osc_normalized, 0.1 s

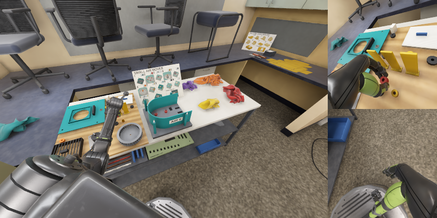R 141 -260 501, 16 70 -69, 54 -65 -53, 96, tips 15 -12 123, 21 106 124, 4 106 125, -13 107 122, -28 104 102. L 444 571 838, 18 1 -98, -1 -100 -1, 13, tips 15 -31 124, 24 -58 125, 6 -61 126, -10 -41 57, -22 -42 52. Base. Head 25 44. Camera 94 36 1427, 65 31 -70, 43 -90 0

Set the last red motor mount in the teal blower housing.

[0.000, 0.000, 0.000, 0.000, 0.000, 0.000, -1.00, 0.000, 0.000, 0.000, 0.000, 0.000, 0.000, 0.000, 0.000, 0.000, 0.000, 0.000, 0.000, 0.000, 0.000, 0.000, 0.020, -0.048, 0.025, -0.005, -0.004, -0.114, 0.99, 0.000, 0.000, 0.000, 0.000, 0.000, 0.000, 0.000, 0.000, 0.000, 0.000, 0.000, 0.000, 0.000, 0.000, 0.000, 0.000, 0.000, 0.000, 0.000, 0.000]
